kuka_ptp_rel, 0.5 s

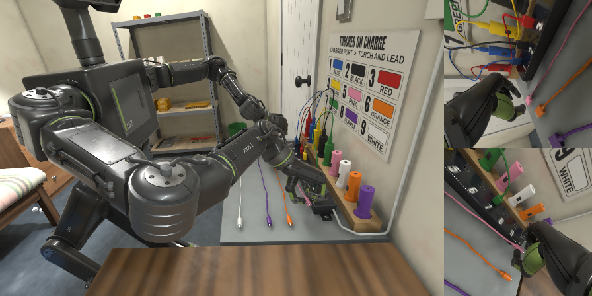R joints 72 29 -87 94 33 -78 59, 569 -120 835, 6 -25 -97, 99 13 3, 2, tips 18 34 107, 19 56 108, 7 44 67, -10 42 59, -22 40 54. L joints 89 45 -116 104 31 -81 64, 533 315 836, 1 61 -79, -100 1 -1, 7, tips 15 -31 124, 15 -63 125, 6 -43 74, -10 -40 66, -21 -39 60. Torso joints 382. Base. Camera 446 -584 1241, -16 88 -44, 99 12 -11

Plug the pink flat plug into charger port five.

R: PTP_REL {A1 0.00, A2 0.03, A3 0.00, A4 0.08, A5 -0.02, A6 -0.04, A7 0.04}
R: GRIP(0.0)
L: PTP_REL {A1 -2.06, A2 -6.22, A3 -0.52, A4 -4.82, A5 -1.57, A6 -8.18, A7 3.07}
L: GRIP(10.6)
